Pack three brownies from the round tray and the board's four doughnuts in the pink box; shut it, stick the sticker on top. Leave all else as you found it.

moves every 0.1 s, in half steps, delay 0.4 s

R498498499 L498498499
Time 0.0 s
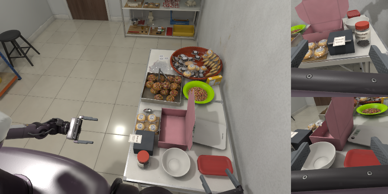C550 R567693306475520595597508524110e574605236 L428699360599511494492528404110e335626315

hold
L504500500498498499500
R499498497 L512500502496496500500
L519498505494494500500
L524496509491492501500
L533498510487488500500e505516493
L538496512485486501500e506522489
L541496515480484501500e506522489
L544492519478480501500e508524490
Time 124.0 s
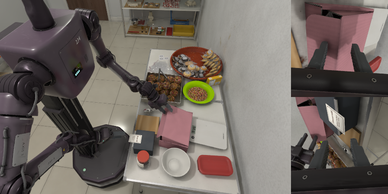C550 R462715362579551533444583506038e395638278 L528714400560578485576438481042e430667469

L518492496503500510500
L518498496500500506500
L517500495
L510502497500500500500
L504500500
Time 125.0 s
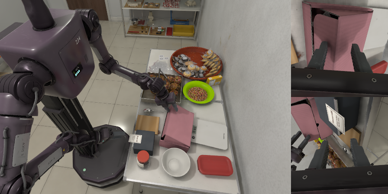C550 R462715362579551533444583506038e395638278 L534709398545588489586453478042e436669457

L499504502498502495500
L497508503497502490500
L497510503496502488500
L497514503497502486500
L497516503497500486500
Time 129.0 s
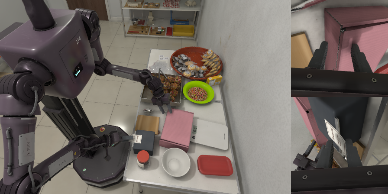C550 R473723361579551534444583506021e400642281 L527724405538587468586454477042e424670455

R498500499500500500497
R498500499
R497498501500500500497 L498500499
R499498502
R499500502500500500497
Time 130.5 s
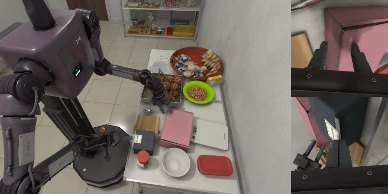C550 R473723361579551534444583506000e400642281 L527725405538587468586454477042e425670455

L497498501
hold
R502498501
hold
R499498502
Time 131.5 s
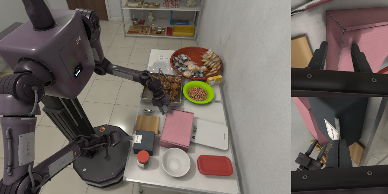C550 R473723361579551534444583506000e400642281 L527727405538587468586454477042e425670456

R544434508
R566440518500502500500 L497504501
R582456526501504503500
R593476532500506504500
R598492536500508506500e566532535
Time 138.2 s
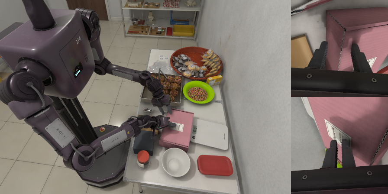C550 R535722380578558523438577517007e434655309 L527727405538587468585454477042e425670456

R512508496
hold
R504504500
R517500495
R531496492
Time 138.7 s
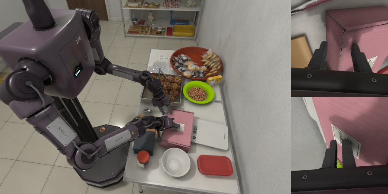C550 R541721379578558523438576517008e437653310 L528727405538587468585453477042e425669456

R534502489
R524508492
hold
R506506496
hold
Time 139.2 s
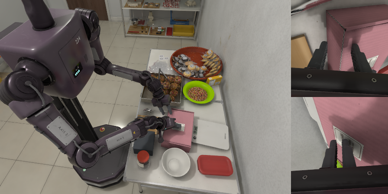C550 R544721378578559523437576517008e439653311 L528727405538586468585453477042e425670456

hold
hold
hold
hold
R501490496498500499509 L492488504501500503504
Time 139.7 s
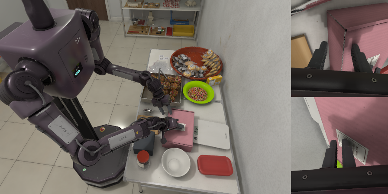C550 R547721378578559523438576517008e440653313 L528727405538587468585453477042e425670456

R497472497498500499526 L489470507501500503513
R482452498 L486452510501504498500
R463442497501500498540 L476444519504508495524
R443442487501500498527 L468442535508514490500
R428444482500500500531 L465446549510522485524e463496518
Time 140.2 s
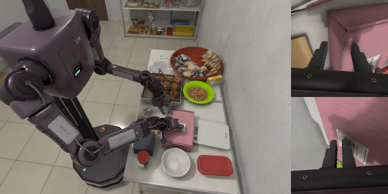C550 R547721377578559523437576517008e440652312 L527726405538587468586454476042e425670456

R423448478 L463448554513526483500e461494520
R423448478500500500514 L463448554513526483505e465492519
R421450477 L463448554513526483500
R423450478 L464450553513526483500
R432456481 L468456546511522487500
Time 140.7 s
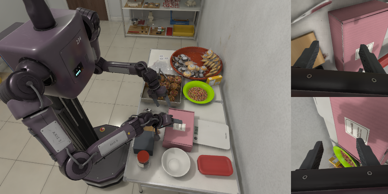C550 R538708375578558523438576517059e432650299 L522714411540586469581451467072e416669458

R445464486 L473466537508518490500
R469482493 L485482522505510493500
hold
hold
hold
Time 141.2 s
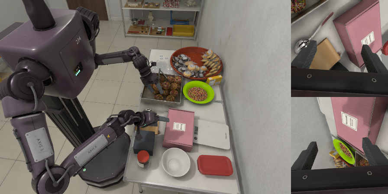C550 R515693369578559523438576516080e419643285 L511698427546583468560445442080e407666466

hold
hold
hold
hold
hold
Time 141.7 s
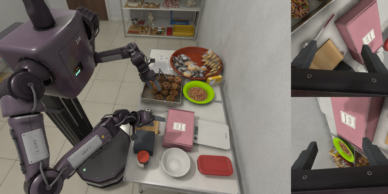C550 R511691368578559523437576517080e417642283 L509696430547582468555444438080e406665468

hold
hold
hold
hold
hold
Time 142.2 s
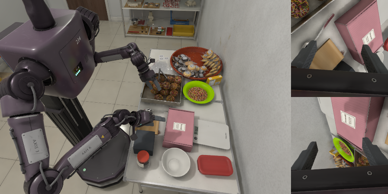C550 R511691368578559523438576517080e417642283 L509696430547582468555444438080e406665468

hold
hold
hold
hold
hold
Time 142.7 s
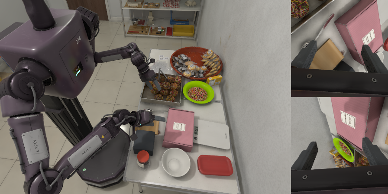C550 R511691368578559523438576517080e417642283 L509696430547582468555444438080e406665468

done
